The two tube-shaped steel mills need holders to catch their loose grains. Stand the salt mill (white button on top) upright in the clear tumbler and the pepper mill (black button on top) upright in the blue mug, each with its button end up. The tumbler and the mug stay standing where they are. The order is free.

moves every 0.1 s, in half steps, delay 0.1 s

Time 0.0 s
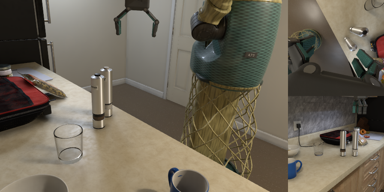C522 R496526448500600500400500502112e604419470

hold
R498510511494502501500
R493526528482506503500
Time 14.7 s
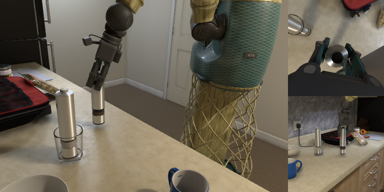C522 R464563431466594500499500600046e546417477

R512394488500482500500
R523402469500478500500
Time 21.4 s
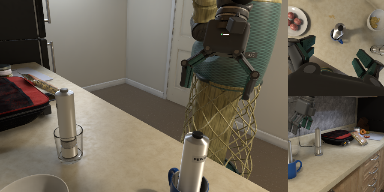C522 R542542356484594470412501548112e560418471

done
